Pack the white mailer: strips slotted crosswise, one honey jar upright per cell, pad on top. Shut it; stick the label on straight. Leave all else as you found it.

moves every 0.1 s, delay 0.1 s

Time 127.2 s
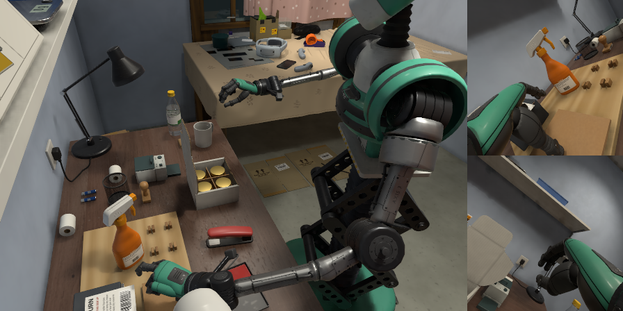C536 R495639531424557469447418478013t515533624i524561625m507561625r490540566l478539559e624618570 L456686370454587521579550464096t515511623i523399626m506395625r490460566l478461560e576637361

L502513502t500485501m500512500
L502508501t500489500m500512500
Lt500489500i501505499m500512500
L501502502t500495500i501510500m500505500
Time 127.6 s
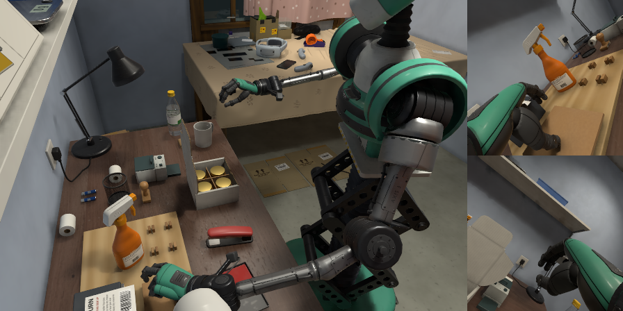C536 R495639531424557469447418478013t515533624i524561625m507561625r490540566l478539559e624618570 L457689370455587521579550464071t515496624i523408625m506411625r490460566l478461560e576638363

L504500503t500495500i500505500m500505500
L510499503t500496500i500505500
L514499504t500495500i500501500m500504500
L515499504t501487499i499507500m500507499r500500497l501500498
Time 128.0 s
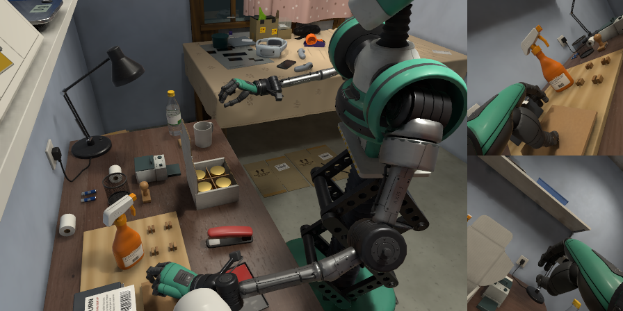C536 R494639531424557469447418478013t515533624i524561625m507561625r490540566l478539559e624618570 L460690371455587521579550464057t515489625i524417625m506418625r490460566l478461560e578638362

L514500504t500501500i500501500m500501500r500499500l501500500
L513501504t500503500m500498500r500500501
L508501503l500500501
L503500501
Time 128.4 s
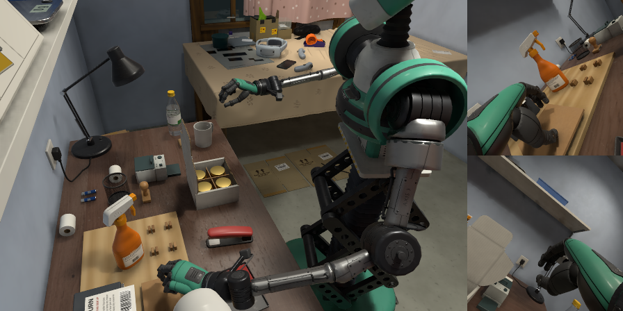C536 R495639531424557469447418478013t515533624i524561625m507561625r490540566l478539559e624618571 L466690373454587521579550464053t515487624i524419625m506419625r490460566l479461559e585639361

hold
hold
L496497499
L490495498
L483496496
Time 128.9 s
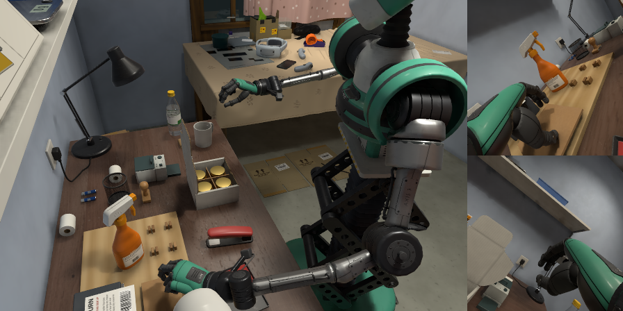C536 R495639531424557469447418478013t515533624i524561625m507561625r490540566l478539559e624618570 L465690373454587521579550464055t515488624i524418625m506418625r490460566l479461560e585639361

L479499495
L482502495
L489504497
L496503499
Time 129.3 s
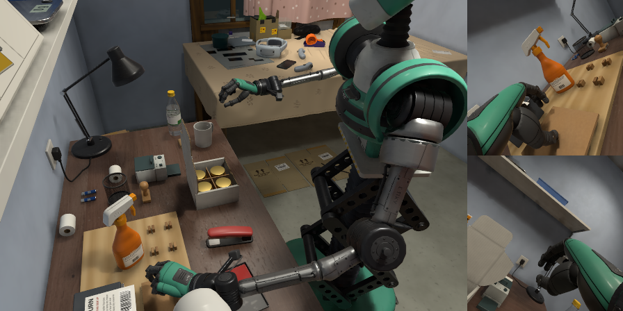C536 R495639531424557469447418478013t515533624i524561625m507561625r490540566l478539559e624618570 L458689371455587521579550464055t515488624i524418625m506418625r490460566l479461560e577638363

hold
hold
L500500500
hold
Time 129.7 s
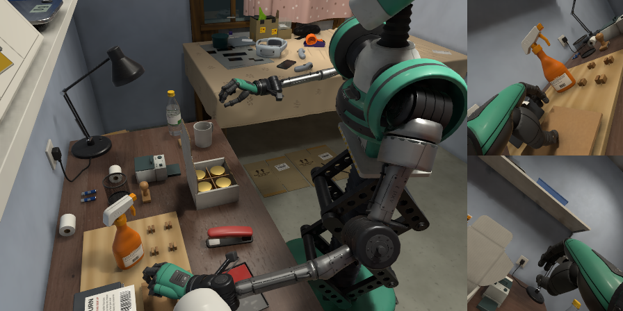C536 R495639531424557469447418478013t515533624i524561625m507561625r490540566l478539559e624618570 L457690371454587521579550464055t515488624i524418625m506418625r490460566l479461560e575638364

hold
hold
L500500501
hold
hold
L500500500
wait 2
L500501500
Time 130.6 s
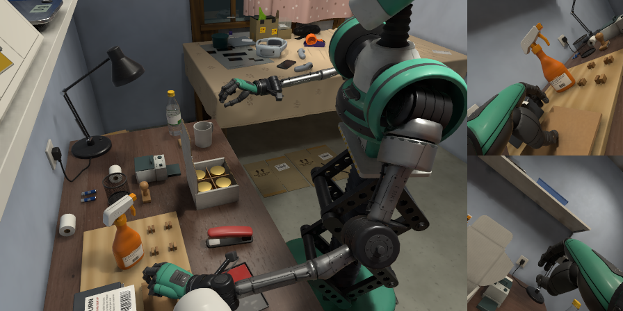C536 R495639531424557469447418478013t515533624i524561625m507561625r490540566l478539559e624618570 L457690371454587521579550464055t515488624i524418625m506418625r490460566l479461560e575638364

hold
L500501500
L500502500
hold
L501501500
L501501501
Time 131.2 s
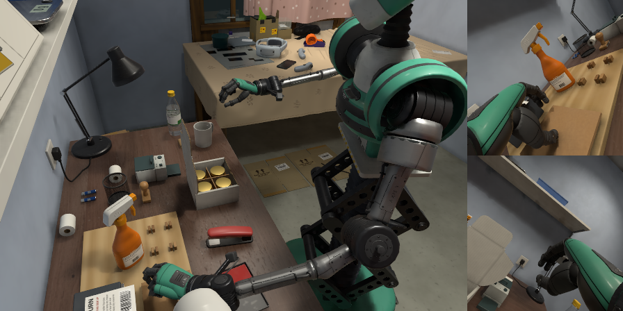C536 R495639531424557469447418478013t515533624i524561625m507561625r490540566l478539559e624618570 L457690371455587521579550464054t515487624i524418625m506418625r490460566l479461560e575638364

L504501502t500502500
L510501503
L514501504
L515501504t500504500
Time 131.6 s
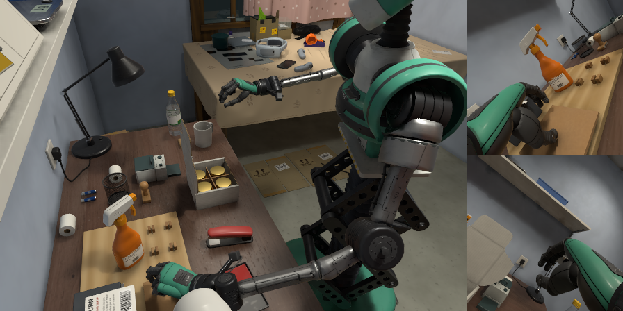C536 R495639531424557469447418478013t515533624i524561625m507561625r490540566l478539559e624618570 L459691372455587521579550464053t515486624i524418625m506418625r490460566l479461560e578639364

L514501504
L513501504t501504500
L510501503t501505500
hold
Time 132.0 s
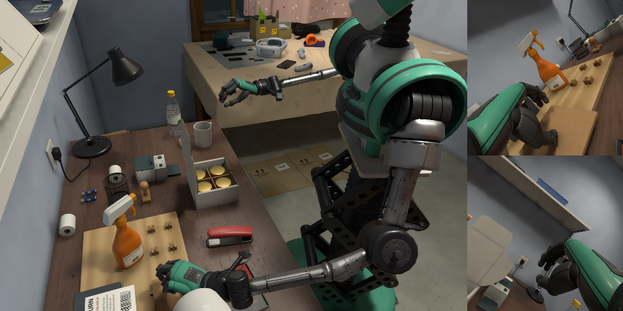C536 R495639531424557469447418478013t515533624i524561625m507561625r490540566l478539559e624618570 L465691374454587521579550464053t514486624i524418625m506418625r490460566l479461560e584640362

L502501501t501505501
hold
hold
L506496496t501496500i500506500m500506500
L513492490500500501500t500490500i500511500m500511500
